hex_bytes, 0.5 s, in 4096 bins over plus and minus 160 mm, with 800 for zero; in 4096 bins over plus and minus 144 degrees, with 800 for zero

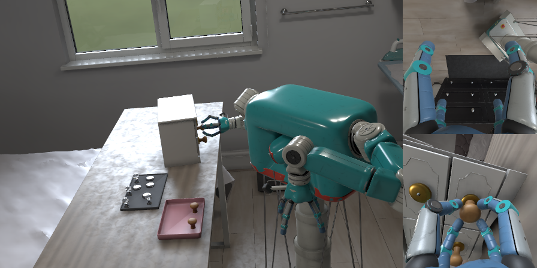R -92 982 2263, -100 0 -9, 4 86 -51, 36, tips 0 -25 123, 24 0 123, 0 25 123, -24 0 123. L 194 813 1158, 0 100 0, -65 1 76, 126, tips 0 73 123, 73 0 123, 0 -73 123, -73 0 123. Base. Camera 1065, -4 41 91, 99 11 0

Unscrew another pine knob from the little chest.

8018018057FE800811E4380085C7E177B8007D48007827D28888007D1800800800800800800000800800800800800800800800800800800800800800800
